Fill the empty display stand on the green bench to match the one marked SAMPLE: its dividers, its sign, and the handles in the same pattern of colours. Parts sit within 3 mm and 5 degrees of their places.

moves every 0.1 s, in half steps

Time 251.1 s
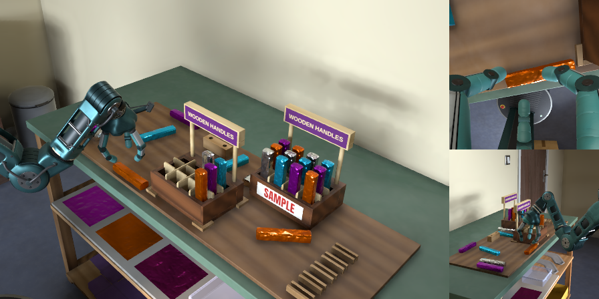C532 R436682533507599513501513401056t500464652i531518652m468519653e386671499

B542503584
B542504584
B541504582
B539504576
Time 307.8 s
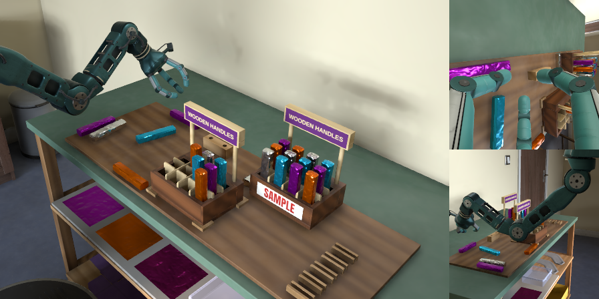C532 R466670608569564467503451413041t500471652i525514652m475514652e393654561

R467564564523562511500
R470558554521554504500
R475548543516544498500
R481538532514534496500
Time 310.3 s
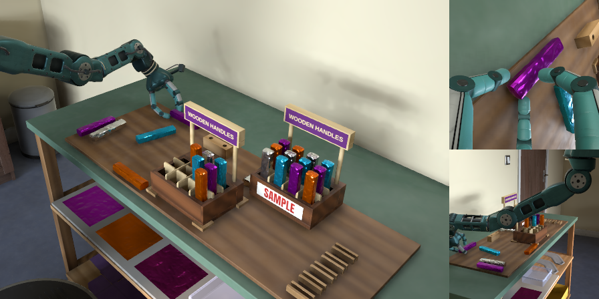C532 R461694618550572451465465413044t500470652i526515653m474515652e395638574

R500504500m504498500
R502506500t500505500i495497500m504498500
R502504500t500499500i495497500m504498500
Rt500499500i495497500
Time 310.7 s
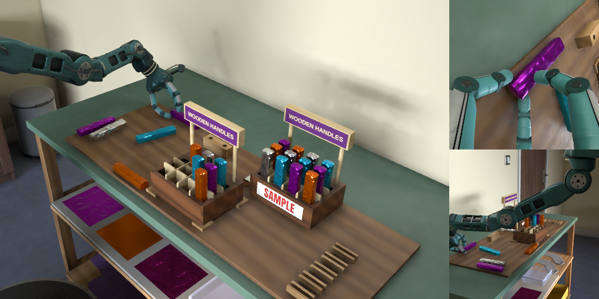C532 R461695619550572451465465413034t500473653i520512653m478513652e395637575

R502502500498500500500i495497500m504498500
Ri495497500m504498500
Ri495497500m499500500
Rt500501500i498499499m501499500
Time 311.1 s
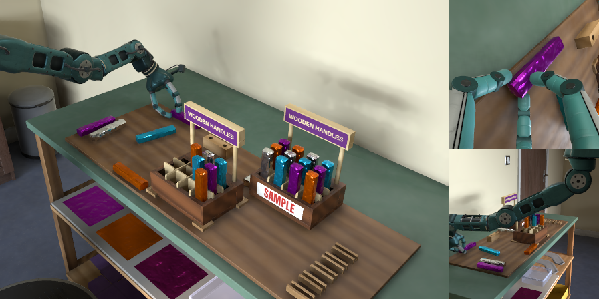C532 R462695619550571450465464414030t500472653i516509653m479512653e395636575

Rt500507498i492495496m508496497
hold
Ri492495496
Rt500507497i491495495m508495496
Ri490494495m509495496
Rt500508497i489494495m510494495
Rt500509497i489494495m511494495
Rt500510496i488493494m512493494
Rt500511496m513492494
Rt500512496i487492493m514492493
Rt500513495i486492492m515491492
Rt500514494i485491491m516491491
Ri484491491m517490491
Rt500515493m518489490
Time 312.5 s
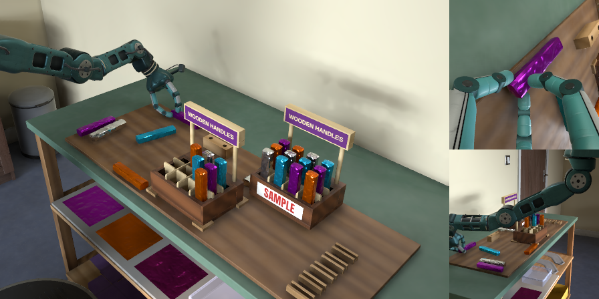C532 R462695619550571450464464414024t500475652i513507651m482511652e395636575

R498496498t500516493i484490491m519489489
R498490498t500517492m520488488
R500482500i484490490m521488487
R500474502502500502500
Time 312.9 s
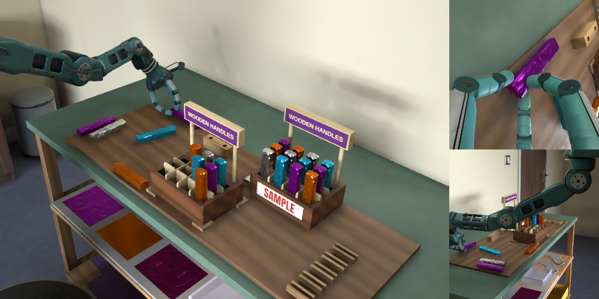C532 R461692618550571450465464413022t500475652i510506650m482510652e394638574

R500468500t500512495i492495496m515491492
R500466500i494496498m515491492
R502462500i496497499m515490492
R502460500i497498499m515490492
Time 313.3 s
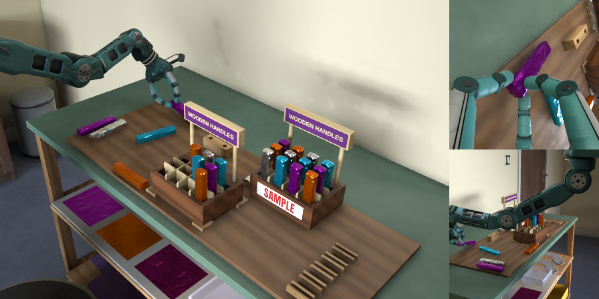C532 R462684619549572451465465413020t500475652i508505650m482511652e394639574

R500464500t500513495m515489491
R500472500m515489491
R500484500m515489492
R500494500i498498499m515488491
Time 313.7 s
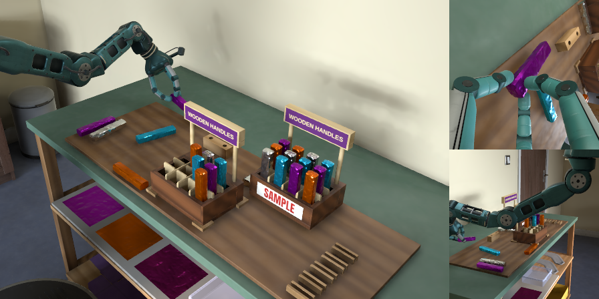C532 R461679619549572451465465413020t500475652i508505650m482511652e395638574

Rm515488491
Rm515488491
R500498500498498500500i498499499m514487491
R502492498494486501500m514487491
R504486496488470501500i499499499m514487491
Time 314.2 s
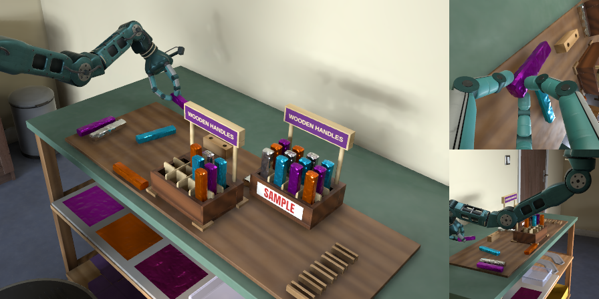C532 R462679619550571451467464413020t500475652i508505650m482511652e395639574

R507480491484458500500m514486490
R509472491480448498500t499514494m514486490
R511470489473440495500t499514494i499499500m514486491
R511468489469434489500t499514494m514486491
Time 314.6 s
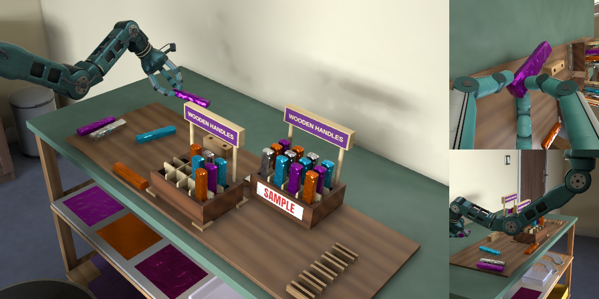C532 R464673617568564464502450414021t500475652i509505650m482510652e393647568

R511468489468432483500t499515494i498499500m515485490
R513466489468432481500t499515493m515485489
R511468487467434478500t499517492i497498498m517483488
R509470487467434476500t499514493i499499499m514485490
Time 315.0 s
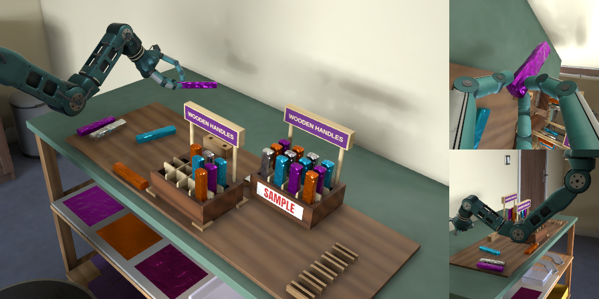C532 R467665615588548492533429437020t500475652i508505650m482510652e390656560

R506470485467436474500t499516493i498499499m516483489
R506470485467436472500t499514494i500499500m514485490
R504472483466436468500t499514494m514485490
R502472482468438467500t499514494m514485490
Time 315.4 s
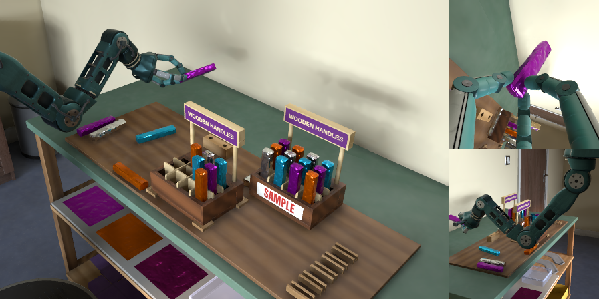C532 R468658613591531527537410476020t500475652i509505650m482510652e389663550

R498472480468440465500t499514494m514485490
R496472478466440466500t499514494m514485490
R493474477466440464500t499514494m514485490
R491476475467440461500t499515493m515484489
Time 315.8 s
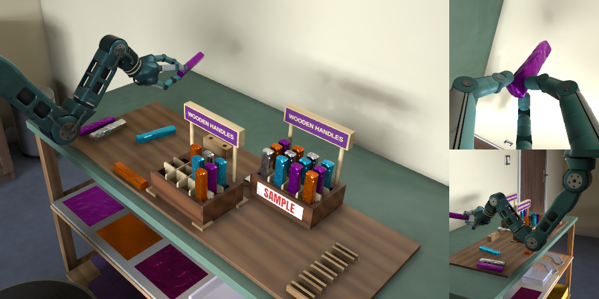C532 R467652609577520560515402512021t500475652i509505650m482510652e390667541

R489478475466442462500t499514494m514485490
R487478475465444460500t499514494m514485490
R487480473465444460500t499515493m515484489
R485480472465444458500t499514494m514485490
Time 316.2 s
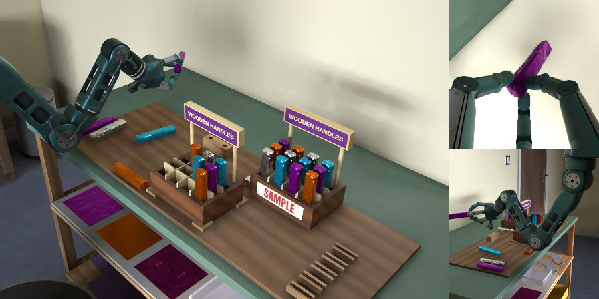C532 R463647604551520584477409535021t500475652i509505650m482510652e393668535

R483480472463446456500t499516493i498498499m516483488
R483484472463448456500t499518492i497498499m518482487
R481486472463450456500t499516493i498499499m516483488
R481486472463450454500t499513495i499499500m514485491
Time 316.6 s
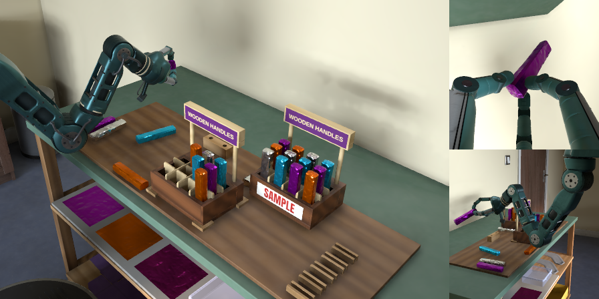C532 R459644599527530592440431540020t500475652i509505650m482510652e398666532

R479488474461450454500t499515494m516484489
R479488474460452452500t499514494i500499500m514485490
R479490474460454452500t499516493i498498499m516483488
R479488474458456452500t499515494i499499500m514485490
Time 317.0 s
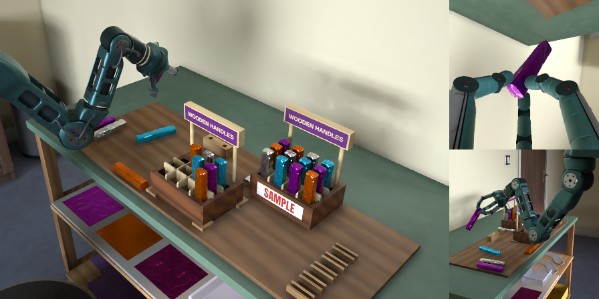C532 R454642592507554584407474524021t500475652i509505650m482510652e403663533

R477490476458458452500t499515494m514485490
R475490479458460452500t499515494i500499500m514485490
R478492482461466454500t499515494m514485490
R480492484463472460500m514485490
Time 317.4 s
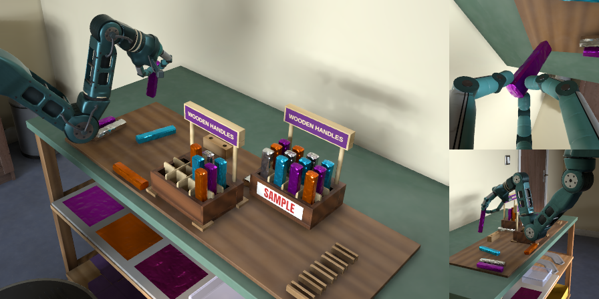C532 R449640586508575565401512498021t500475652i509505650m482510652e405660536

R482494486470480469500m514485490
R487496489477486476500m514485490
R493498495487492487500m514485490
Rm514485490
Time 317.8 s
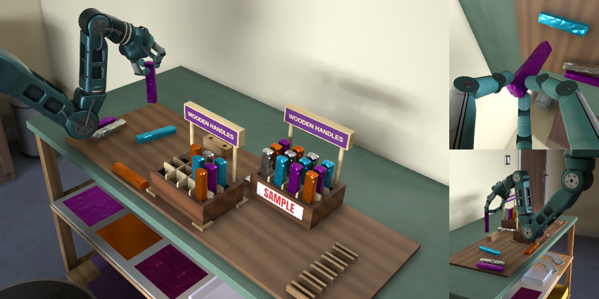C532 R446640584515584553405528483021t500475652i509505650m482510652e404660540

Rm514485490
Rm514485490
Rm514485490 B499500501
Rm514485490 B493500506
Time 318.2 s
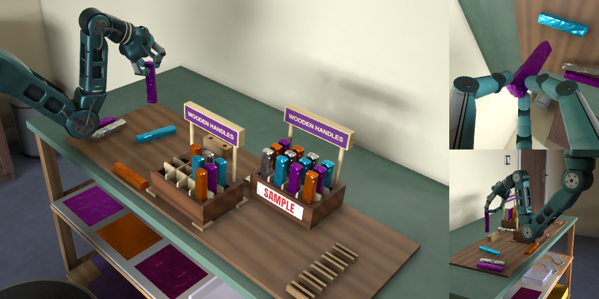C532 R446640584515584552405528483021t500475652i509505650m482510652e404659540

Rm514485490 B481500515
Rm514485490 B467499526
R491494495502498498500m514485490 B455499536
Rm514485490 B446498543
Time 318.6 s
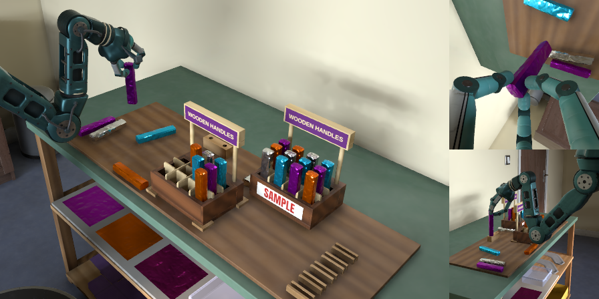C532 R428640581510584554408528474021t500475652i509505650m482510652e392660534

Rm514485490 B440497547
Rm514485490 B438497549
R500500500m514485490 B440497546
Rm514485490 B445498542
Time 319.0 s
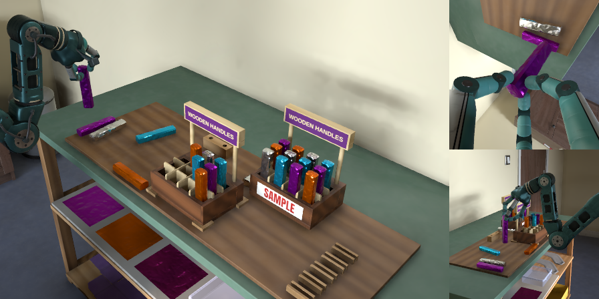C532 R397640572503583555412529461021t500475652i509505650m482510652e369660521

Rm514485490 B453498536
R504502502m514485490 B464499528
Rt499515494m514485491 B477499517
R507504505t499515494m514485491 B490500506
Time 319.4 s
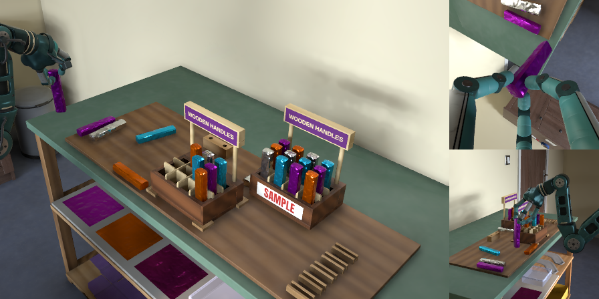C532 R382639564499583555416529455021t500475652i509505650m482510652e356660511

Rt499515493m514485490 B500500495
Rt499515493m514485490 B504500484
Rt499515493m514485490 B505500473
R502500496500502500500m514484490 B507500463
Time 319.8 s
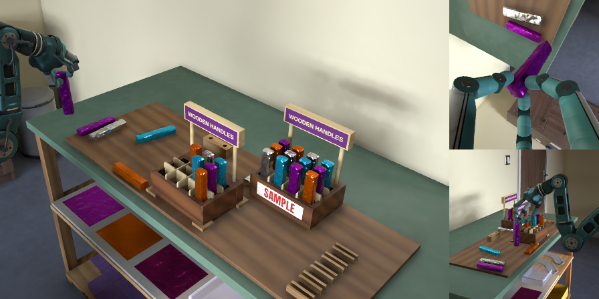C532 R390640562502584555413528460021t500475652i509505650m482510652e359660509

Rt499515494m514484490 B509499453
Rt499515494m514484490 B510499444
Rt499515494m514484490 B512499437
R502500502m514484490 B513499432
